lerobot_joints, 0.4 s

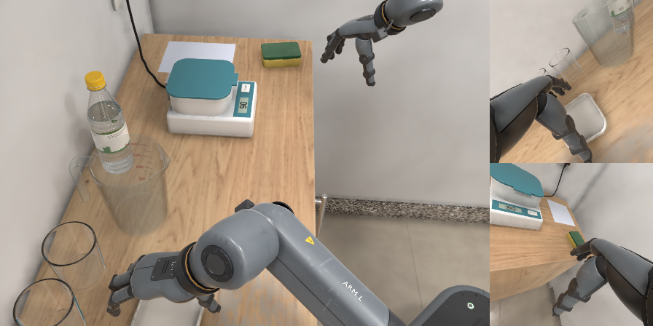R joints 96 32 -64 81 -116 88 -113, 574 95 960, 0 0 -100, 100 0 0, 96, tips 17 -13 122, 29 106 124, 6 107 125, -18 107 121. L joints -35 73 47 106 62 -72 34, 403 677 906, 3 1 -100, -77 -63 -4, 96, tips 17 23 117, 30 -112 120, 6 -113 121, -19 -113 117. Torso joints 491. Camera 72 800 1549, 53 -44 -73, -64 -77 -1
{"right_j1.pos": 96.4, "right_j2.pos": 32.0, "right_j3.pos": -64.1, "right_j4.pos": 80.6, "right_j5.pos": -115.9, "right_j6.pos": 88.0, "right_j7.pos": -113.1, "right_grip.pos": 100, "right_thumb_x.pos": 16.8, "right_thumb_y.pos": -12.7, "right_thumb_z.pos": 121.9, "right_index_x.pos": 29.1, "right_index_y.pos": 105.9, "right_index_z.pos": 123.5, "right_middle_x.pos": 5.6, "right_middle_y.pos": 107.0, "right_middle_z.pos": 124.6, "right_ring_x.pos": -18.0, "right_ring_y.pos": 106.8, "right_ring_z.pos": 121.1, "left_j1.pos": -35.5, "left_j2.pos": 73.3, "left_j3.pos": 47.4, "left_j4.pos": 105.6, "left_j5.pos": 61.8, "left_j6.pos": -72.1, "left_j7.pos": 34.0, "left_grip.pos": 100, "left_thumb_x.pos": 16.5, "left_thumb_y.pos": 23.1, "left_thumb_z.pos": 117.2, "left_index_x.pos": 29.8, "left_index_y.pos": -112.3, "left_index_z.pos": 120.1, "left_middle_x.pos": 5.6, "left_middle_y.pos": -112.9, "left_middle_z.pos": 121.3, "left_ring_x.pos": -18.7, "left_ring_y.pos": -113.5, "left_ring_z.pos": 117.2, "t1.pos": 491.0}

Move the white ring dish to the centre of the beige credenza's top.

{"right_j1.pos": 96.4, "right_j2.pos": 31.9, "right_j3.pos": -64.1, "right_j4.pos": 80.5, "right_j5.pos": -115.9, "right_j6.pos": 88.0, "right_j7.pos": -113.1, "right_grip.pos": 100, "right_thumb_x.pos": 16.8, "right_thumb_y.pos": -12.7, "right_thumb_z.pos": 121.9, "right_index_x.pos": 29.1, "right_index_y.pos": 105.9, "right_index_z.pos": 123.5, "right_middle_x.pos": 5.6, "right_middle_y.pos": 107.0, "right_middle_z.pos": 124.6, "right_ring_x.pos": -18.0, "right_ring_y.pos": 106.8, "right_ring_z.pos": 121.1, "left_j1.pos": -36.4, "left_j2.pos": 74.5, "left_j3.pos": 58.3, "left_j4.pos": 109.7, "left_j5.pos": 66.0, "left_j6.pos": -82.6, "left_j7.pos": 34.1, "left_grip.pos": 100, "left_thumb_x.pos": 16.5, "left_thumb_y.pos": 22.2, "left_thumb_z.pos": 117.7, "left_index_x.pos": 29.8, "left_index_y.pos": -110.9, "left_index_z.pos": 119.9, "left_middle_x.pos": 5.6, "left_middle_y.pos": -112.3, "left_middle_z.pos": 121.1, "left_ring_x.pos": -19.2, "left_ring_y.pos": -113.6, "left_ring_z.pos": 117.1, "t1.pos": 490.9}
